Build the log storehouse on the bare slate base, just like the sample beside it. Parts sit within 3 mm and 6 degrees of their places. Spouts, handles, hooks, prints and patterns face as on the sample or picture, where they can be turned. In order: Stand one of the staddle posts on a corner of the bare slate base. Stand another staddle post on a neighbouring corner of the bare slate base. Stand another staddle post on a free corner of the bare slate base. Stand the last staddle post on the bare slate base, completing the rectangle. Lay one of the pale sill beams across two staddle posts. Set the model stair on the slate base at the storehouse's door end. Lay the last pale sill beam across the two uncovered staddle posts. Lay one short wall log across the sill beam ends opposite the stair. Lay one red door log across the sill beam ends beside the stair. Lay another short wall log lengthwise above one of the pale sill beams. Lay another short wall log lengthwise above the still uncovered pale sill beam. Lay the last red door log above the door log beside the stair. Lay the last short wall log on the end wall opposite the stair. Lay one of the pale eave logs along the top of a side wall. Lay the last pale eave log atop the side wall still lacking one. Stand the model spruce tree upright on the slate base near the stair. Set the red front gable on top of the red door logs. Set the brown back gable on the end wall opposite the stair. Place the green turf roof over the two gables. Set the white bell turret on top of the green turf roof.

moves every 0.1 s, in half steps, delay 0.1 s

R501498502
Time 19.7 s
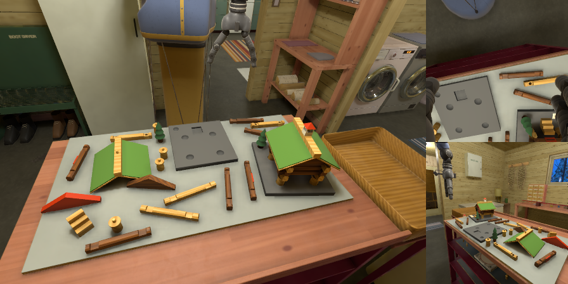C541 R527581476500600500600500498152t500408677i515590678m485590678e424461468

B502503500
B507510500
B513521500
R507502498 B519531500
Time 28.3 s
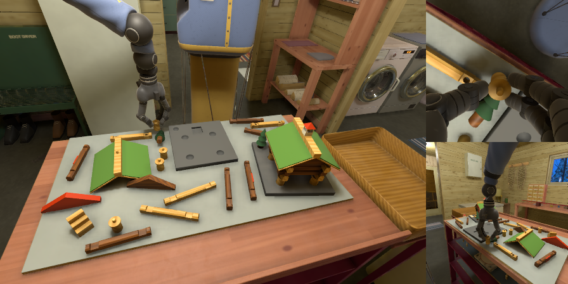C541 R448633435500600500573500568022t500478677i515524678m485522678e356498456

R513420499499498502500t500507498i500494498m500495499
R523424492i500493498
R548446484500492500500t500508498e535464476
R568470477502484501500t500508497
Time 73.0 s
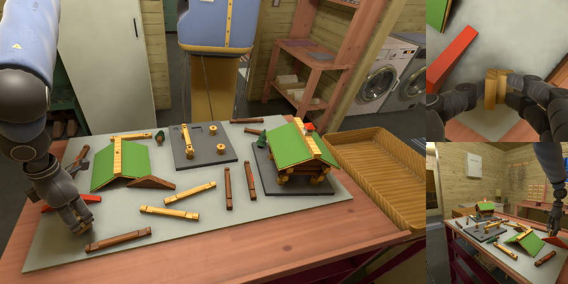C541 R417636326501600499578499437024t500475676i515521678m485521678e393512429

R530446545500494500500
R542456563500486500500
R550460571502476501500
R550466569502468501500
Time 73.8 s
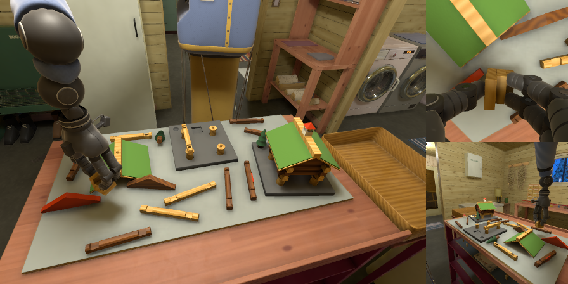C541 R431618347500600499593499462023t500475676i515521678m485521678e379497438

R538480553502462501500e492484508
R540480554502462499500e494480509
R540480554502462499500
R539482556500464500500
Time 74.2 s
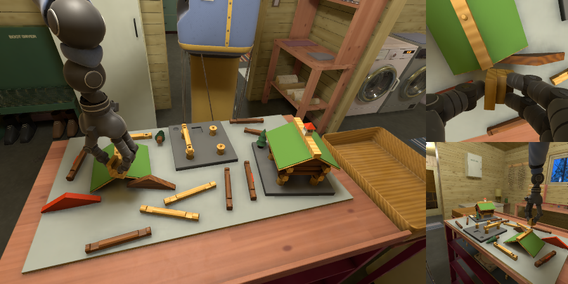C541 R439615358500600499599500490023t500475676i515521678m485521678e376491441

R537482555500464500500
R538484553502462499500
R540484554502462499500
R540486554502464501500
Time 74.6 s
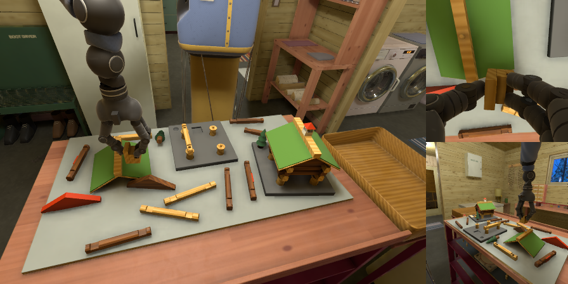C541 R446612370501600500598500518023t500475676i515521678m485521678e375487443

R540486554502464501500e504482501
R540486554502462501500e504482501
R537488555500462500500e504486501
R537490555500464500500
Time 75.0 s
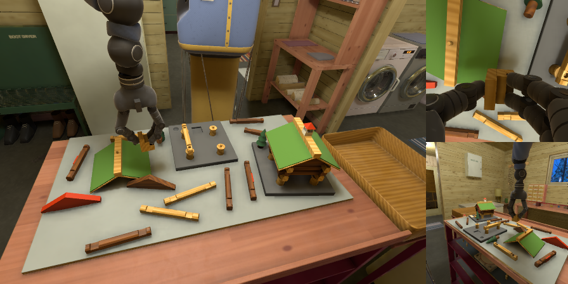C541 R453610379500600500591500541023t500475676i515521678m485521678e375483443

R539490556502464499500
R540492554502462499500
R540494554502462501500
R539494556500462500500e514488495
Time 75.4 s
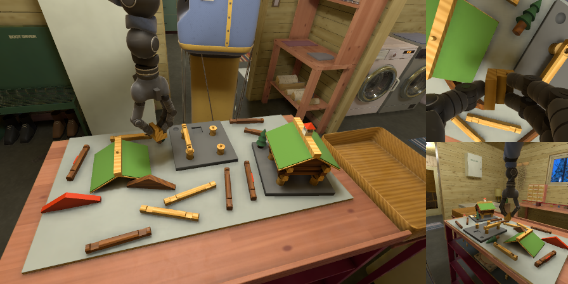C541 R462608392500600500574499567023t500475676i515521678m485521678e376480443

R539494556500464500500
R539496556502464501500
R540498554502464501500
R539500556502462501500
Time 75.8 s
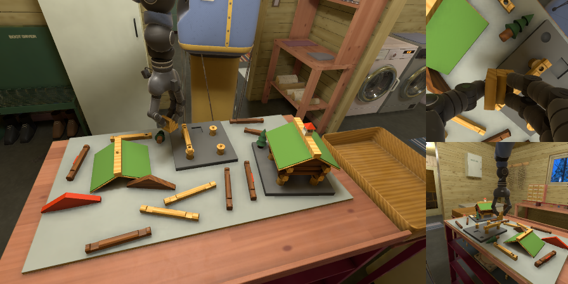C541 R470608404500600500554500584023t500475676i515521678m485521678e379477442

R539502556500462500500
R540506554500462500500e518498488
R539508556502462499500e526498486
R540512554502464499500
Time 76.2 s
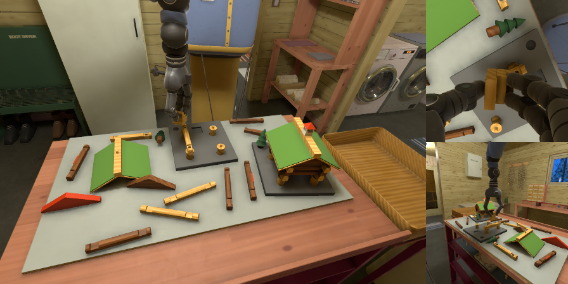C541 R477609414499600500531500595023t500475676i515521678m485521678e384476439

R538516553500464500500
R536522551500462500500
R536528551500462500500
R535542548500464500500
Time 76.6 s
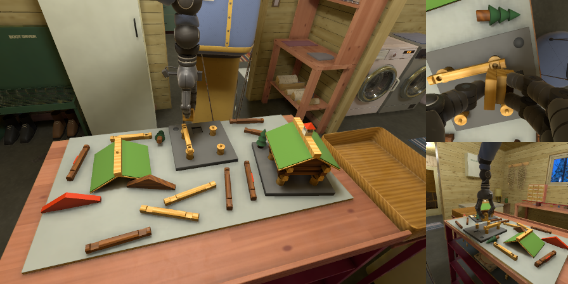C541 R484612425499600500504500600023t500475676i515521678m485521678e391477435

R532556545500468500500e538538473
R525562538502476499500e529544477
R516560525502484499500
R507550512500492500500
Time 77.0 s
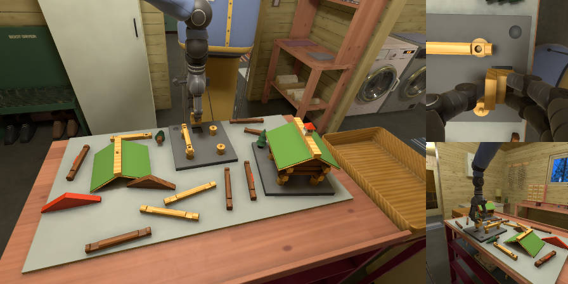C541 R491623434498600500479499598023t500475676i515521678m485521678e400484429

R503536505498496499500
R503520503
R501508502
hold
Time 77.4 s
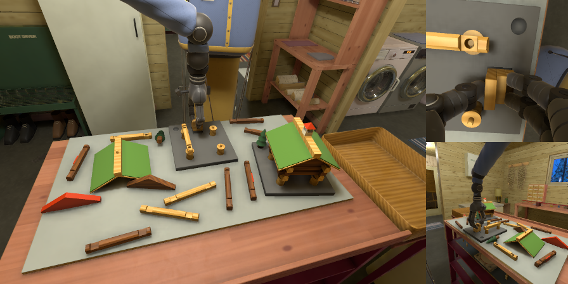C541 R492633436499600501473499596023t500475676i515521678m485521678e402491427

hold
hold
R504498501502500501500
R504502499504502501500
hold
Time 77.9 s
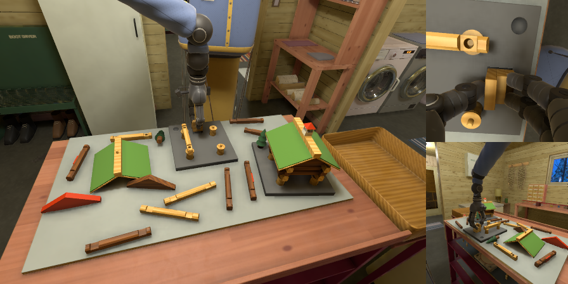C541 R492634436499600500473499596023t500475676i515521678m485521678e402492427

R502502501
hold
R501500502
hold
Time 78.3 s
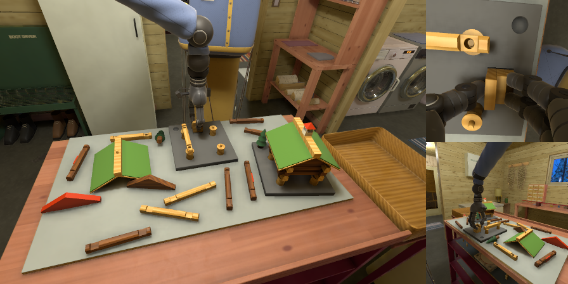C541 R493634436499600502474498597023t500475676i515521678m485521678e402492427

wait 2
R503500503500498500500
R503506503
R501508502
R501510502
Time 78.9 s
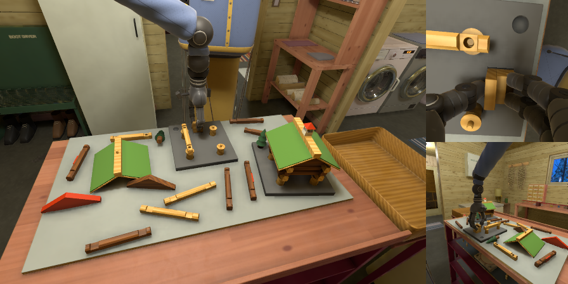C541 R493635436499600502473497596023t500475676i515521678m485521678e402493427

R501508502
R502504501
hold
hold
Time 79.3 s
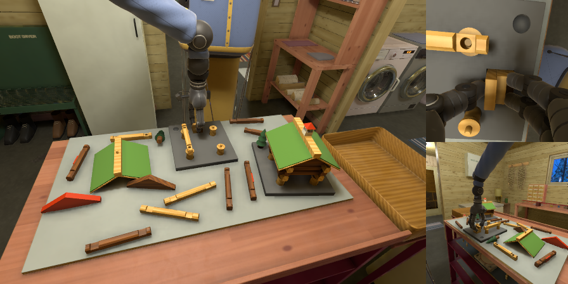C541 R493637436499600502473497596023t500475676i515521678m485521678e402495427

hold
Rt500504499i500496499m500496499
Rt500499500i500499500m500499500
Rt500498500i500502500m500502500
Rt500498500i500503500m500503500
Rt500497500i500504500m500504500
Rt500497500i500504500m500504500
Rt500499500i500504500m500504500
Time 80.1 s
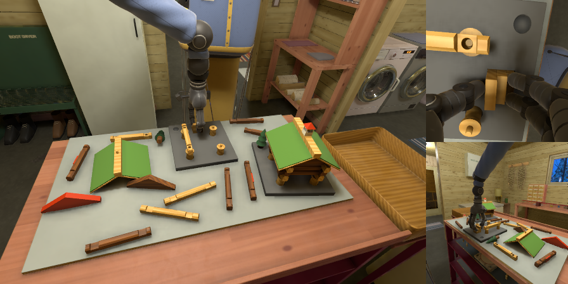C541 R493637436499600502473497596030t500471677i515524678m485524678e402495427

Rm500504500
Rm500502500
hold
R503488503m500499500
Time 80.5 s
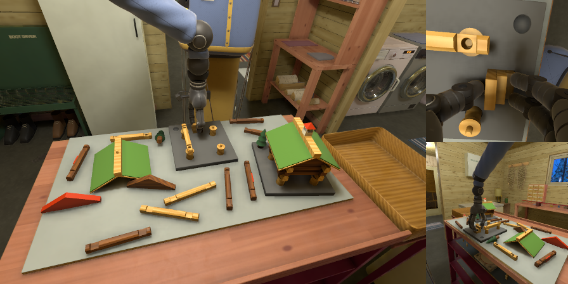C541 R493637436499600502473497596034t500471677i515527678m485527678e402495427

R501472502i500499500e498476506
R501452502i500501500m500501500
R501436502m500502500
R496432501t500502500i500499500m500499500
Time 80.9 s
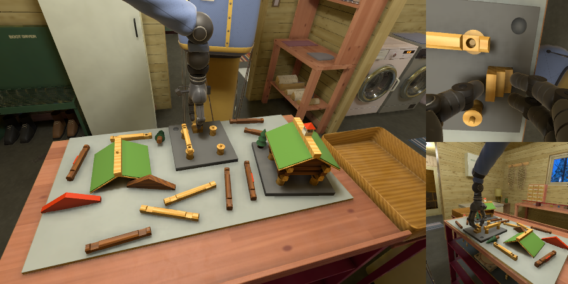C541 R493630436499600502473498596034t500471677i515527678m485527678e402490428

R486442498t500505499i500496499m500496499
R466462495t500502500i500499500m500499500
R440480491t500505499i500496499m500497499e437482535
R419492487499502502500t500499501i500500501m500500501
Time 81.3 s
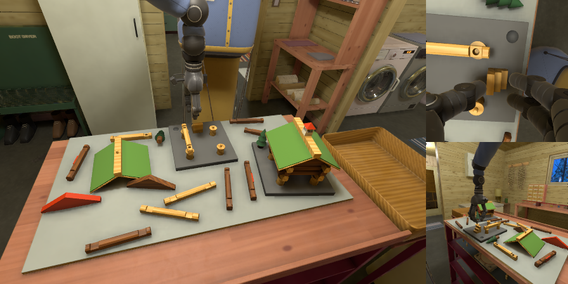C541 R487620435499600502473498596029t500474676i515525678m485525677e396482432

R407500484
R403506483498502499500
R401508482498502499500t500499500e407508563
R403510483
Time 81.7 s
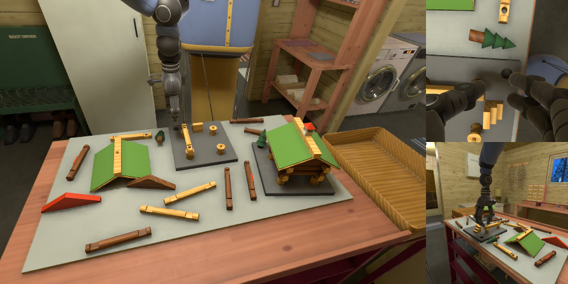C541 R467621431499600501475498597030t500473677i515526679m485525678e377482442

R405512483498502501500
R405516483498504501500e405550570
R403518483e411554572
R407520486
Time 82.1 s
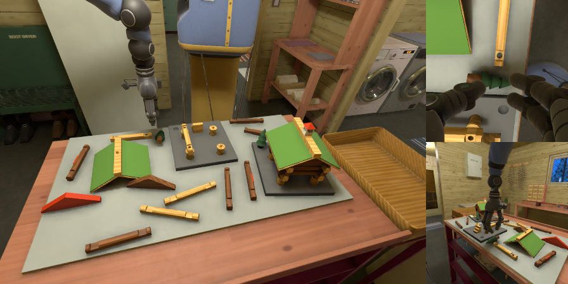C541 R445624427500600501476499597030t500473677i515526679m485525678e358486456

R417518486498502499500e435544566
R431520488e446552556
R444524492e457542545
R465522493
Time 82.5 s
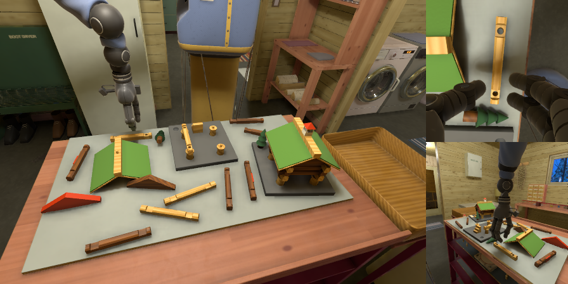C541 R429629424500600500477500597030t500473677i515526679m485525678e344496470

R486522498
R500516500
R503508503
hold
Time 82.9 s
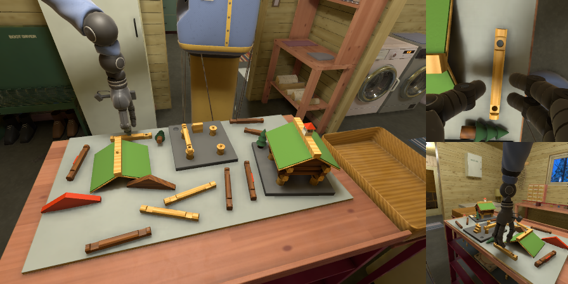C541 R424634423500600500477500597030t500473677i515526679m485525678e341499472

hold
hold
R502508501499502502500
R502520501
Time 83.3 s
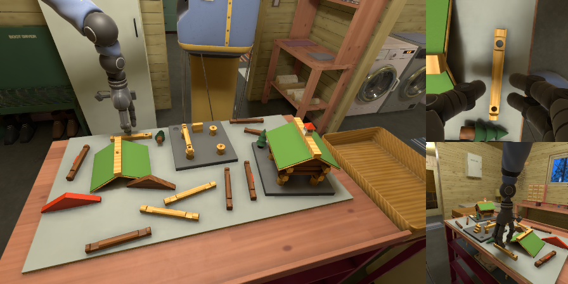C541 R424634423500600500477500597030t500473677i515526679m485525678e341500472

R502530501
R503534503t500505500i500495500m500495500
R503530505i500494500m500494500
R501522502t500505500i500494500m500494500
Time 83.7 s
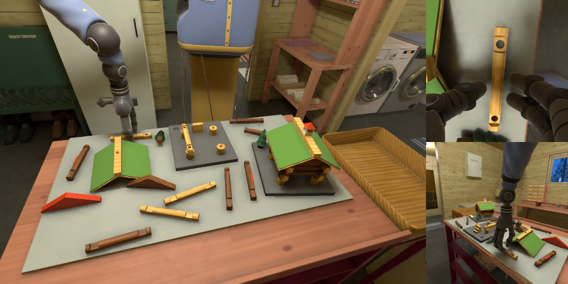C541 R424641423499600500478500598025t500475677i515523679m485523678e343503470

R501512502t500505500i500494500m500494500
R501506502t500505500i500494500m500494500
Rt500505500i500494500m500494500
Rt500503499i500497499m500498499
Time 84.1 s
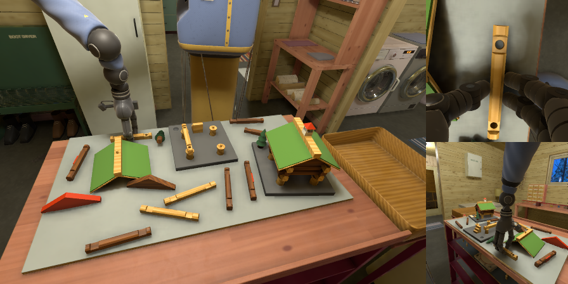C541 R424644423499600500478500598015t500480677i515517679m485517679e343505469

Rt500507497i500495497m500496497
Rt500510495i500493496m500493496
Rt500510496i500492497m500492497
Rt500510496
R503494503
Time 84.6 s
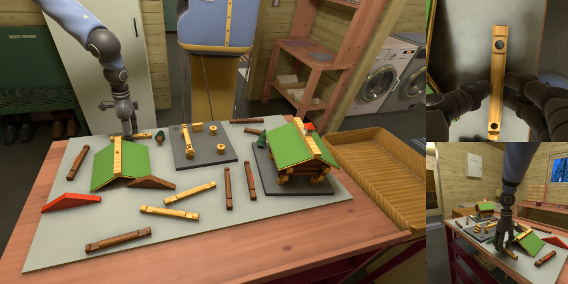C541 R424644423499600500478500598013t500481676i515517678m485517678e343505469

R503480503e497488505
R504464501e496480507
R513446499e496474507
R525436500500502500500e504470499
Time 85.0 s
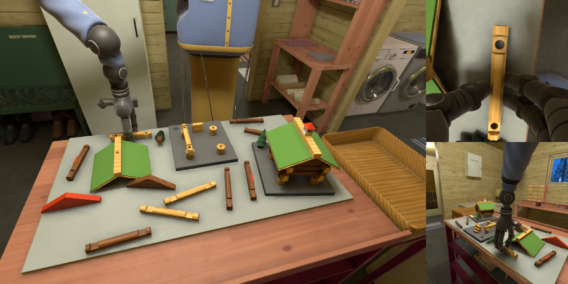C541 R424642423499600500478500598013t500481676i515517678m485517678e343503470

R550438499502510501500
R569446495502518501500
R576460495500528500500
R569470497500534500500
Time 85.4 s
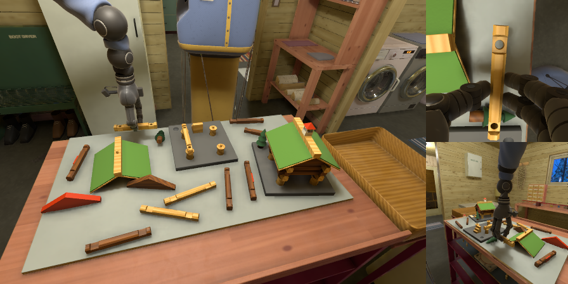C541 R434628422500600500485500599013t500481676i515517678m485517678e347497465

R567476497500538500500e540490459
R567478497500538500500e542490457
R567482497500538500500e542494459
R566484499502538499500
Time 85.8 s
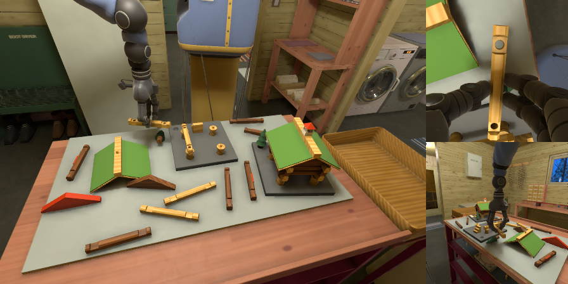C541 R448623421499600500512500599013t500481676i515517678m485517678e357494456

R567486497502536499500
R567486497500536500500
R569488497500538500500
R569488497500538500500e549498463
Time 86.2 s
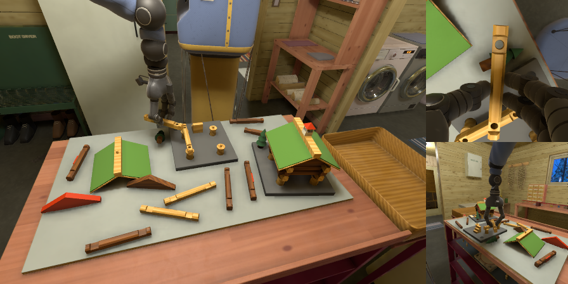C541 R462621420500600501538499592013t500481676i515517678m485517678e367494447

R569490497500538500500
R571490496498538499500
R569492497500538500500
R567494497500538500500
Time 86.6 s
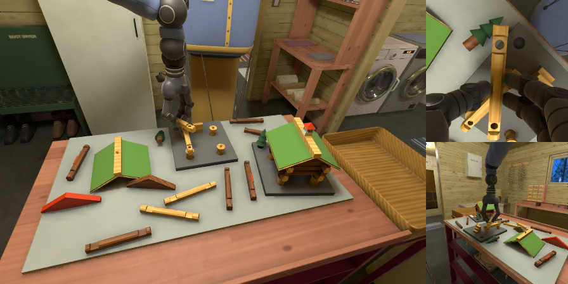C541 R477619419500600501563500578013t500481676i515517678m485517678e379494439

R569496497501538498500e551510470
R571496498501538498500e560486470
R569498497500536500500e570468471
R569498497498536499500e565484474
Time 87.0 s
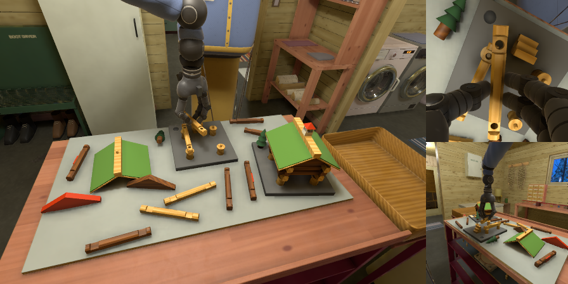C541 R491619419500600501582499557013t500481676i515517678m485517678e392493431

R573502498498538499500
R571506498501536498500
R565514496501526498500
R554520498500516500500
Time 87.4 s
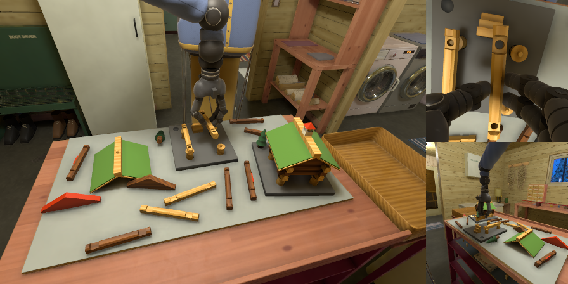C541 R504619418500600501593499536013t500481676i515517678m485517678e406493425

R535522499
R516520502498502499500
R503512503
Re496500501
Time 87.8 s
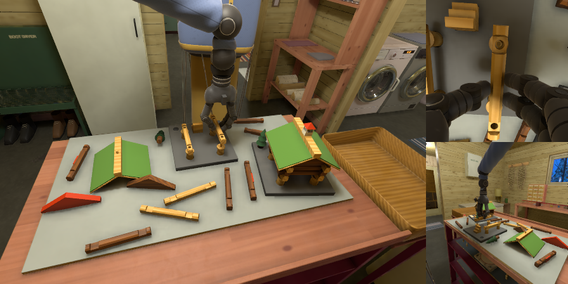C541 R514624417500600501597499526013t500481676i515517678m485517678e414498422

hold
R502496501
R502498501
R502504501
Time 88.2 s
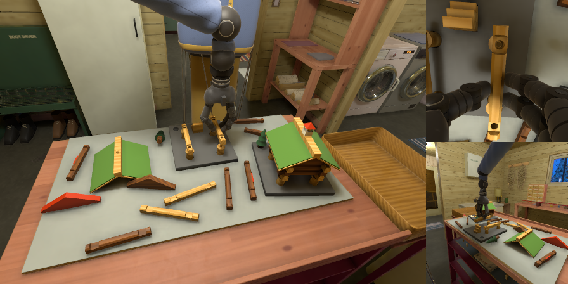C541 R514625417501600501597499525013t500481676i515517678m485517678e414497422

R502512501502500499500
R502516501
R499516502
R501516504
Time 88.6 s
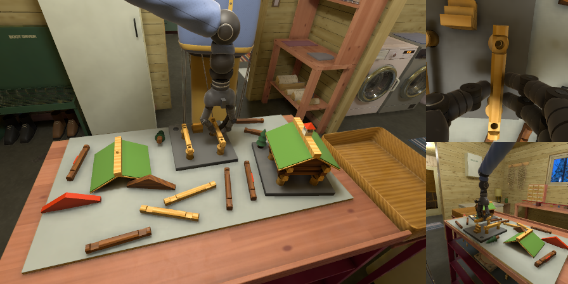C541 R514628417502600502597498525013t500481676i515517678m485517678e413499422

R501514502
R504510501
R502506501
hold
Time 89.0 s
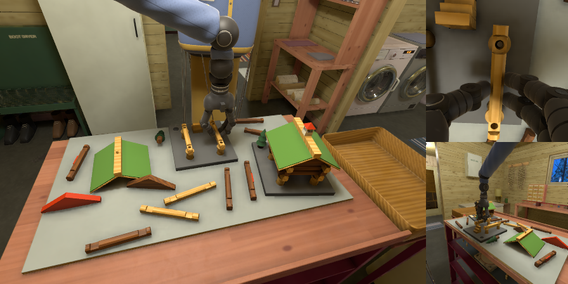C541 R513631417502600502597498526013t500481676i515517678m485517678e414502422

hold
hold
R501498502500502500500
hold
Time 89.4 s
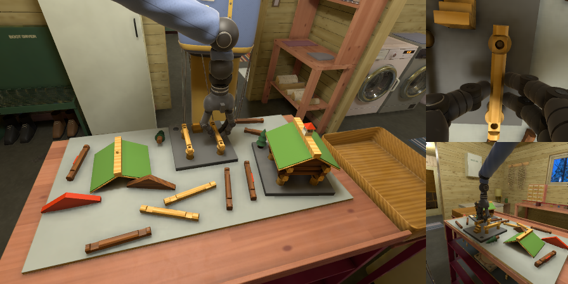C541 R513632417502600502597498526013t500481676i515517678m485517678e413502422

Rt500505499i500495499m500496499
Rt500500501i500499500m500499500
Rt500499500i500501500m500501500
Rt500498500i500503500m500503500
Rt500497499i500504500m500504500
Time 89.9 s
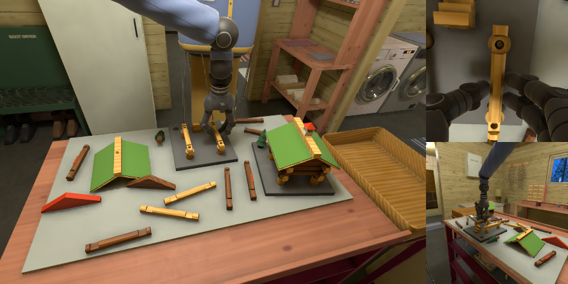C541 R513631417502600502597498525016t500480677i515518679m485518678e413502422

Rt500495499i500506499m500505499
Rt500497500m500504500
Ri500502500
R503488503m500501500
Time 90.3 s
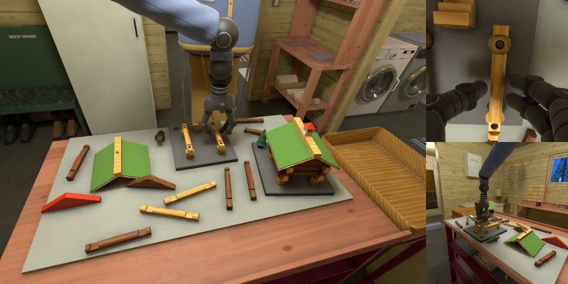C541 R513632417502600502597498525026t500475676i515524678m485523678e413503422

R503470503
R505454503
R511446505e505462503
R528456513500494500500t500498500i500502500m500502500e523468498
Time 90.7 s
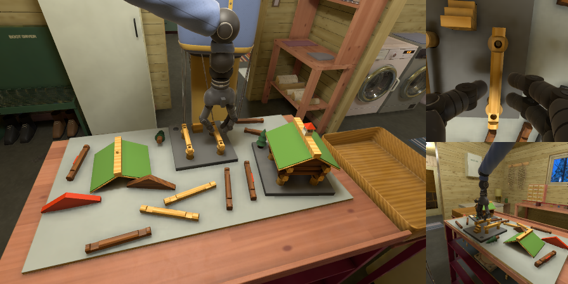C541 R514626417502600502597498525026t500475677i515524678m485524678e413499422

R552474522500482500500
R565492527499472502500t500498500
R563500527499466502500
R559502526500464500500
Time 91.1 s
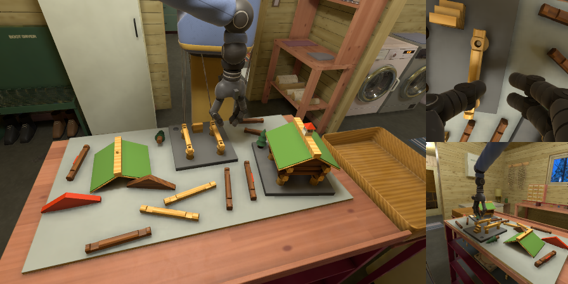C541 R523620421501600501593498536029t500473677i515525679m485525678e422494421

R557504525500462500500
R559504528498460499500
R559506528498460499500e564496492
R559508528500460500500
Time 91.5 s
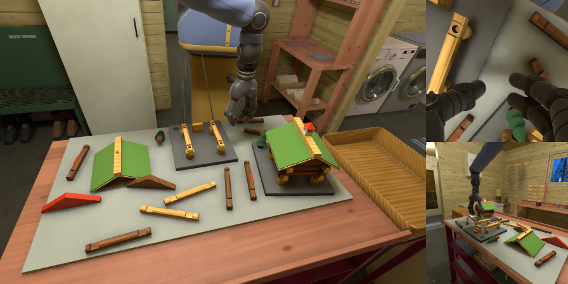C541 R535622426501600501580499560030t500473677i515525679m485525678e435494418

R559508526500462500500
R559510526498462499500
R558510523498462499500
R557512525498462499500
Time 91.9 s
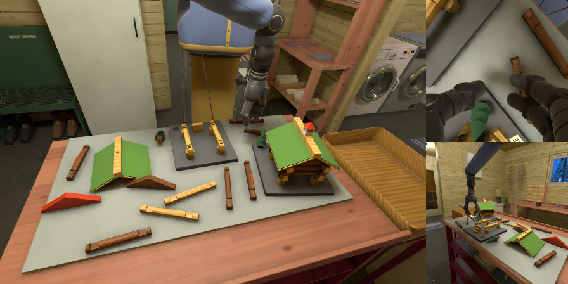C541 R548624432500600501556500583030t500473677i515525679m485525678e449494417

R557514525500460500500e564506500
R556520525500464500500e560506501
R552526524498472499500e555512502
R539530518498482499500
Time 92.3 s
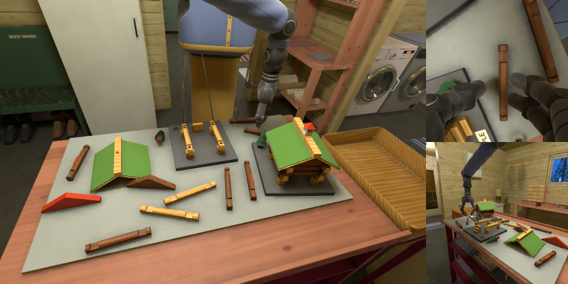C541 R559627436500600501534500594030t500473677i515526679m485525678e463495417

R518526509500492500500
R505520503
hold
R499500502499500498500
